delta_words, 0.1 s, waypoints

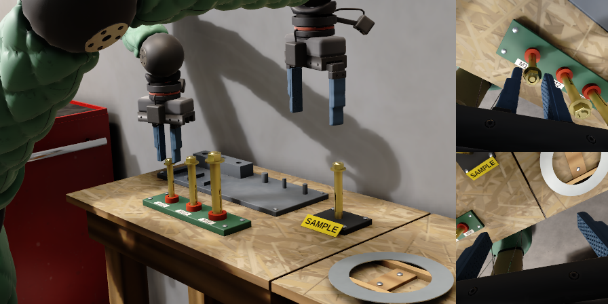R 129 256 1199, 0 100 0, 44 0 -90, 110. L -141 404 1515, 0 100 0, 86 0 -51, 26. Camera 506, -1 26 97, 100 5 0

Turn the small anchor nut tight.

R right 0 tipaway 0 L down 1 ccw 29
